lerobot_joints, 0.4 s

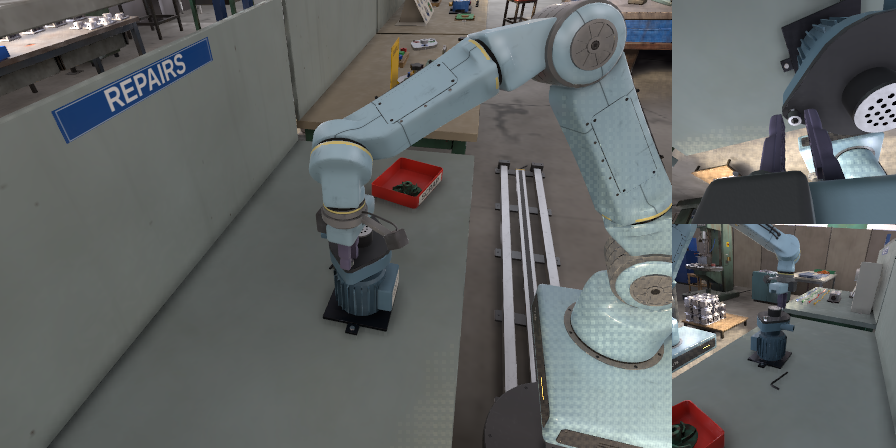R joints 4 26 30 94 -35 74 16, 542 148 186, 0 1 -100, -13 -99 -1, 20. Torso joints 411. Camera 388 629 648, 26 -75 -61, -96 -29 -6
{"j1.pos": 4.2, "j2.pos": 26.4, "j3.pos": 29.9, "j4.pos": 94.2, "j5.pos": -34.6, "j6.pos": 74.1, "j7.pos": 16.0, "grip.pos": 28, "t1.pos": 411.2}

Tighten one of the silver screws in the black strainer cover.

{"j1.pos": 12.1, "j2.pos": 27.7, "j3.pos": 41.3, "j4.pos": 96.2, "j5.pos": -40.7, "j6.pos": 74.8, "j7.pos": -29.4, "grip.pos": 28, "t1.pos": 412.4}
